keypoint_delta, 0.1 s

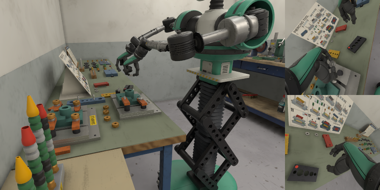R -149 250 1268, 0 100 0, -94 0 35, 38, tips 15 20 124, 24 73 126, 6 74 126, -10 40 66, -22 39 59. L -72 249 1042, -1 100 1, 92 1 -40, 10, tips 17 -29 106, 18 -64 108, 6 -45 62, -10 -43 56, -22 -42 51. Base. Camera 381, 0 33 94, 100 1 0

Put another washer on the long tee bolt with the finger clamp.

R499501501504500499496500502t500500500i500500500m500500500r500500500l500499499 L498500502492501502511501494t500496498i501506497m500500500r500500500l501501500 B502490540
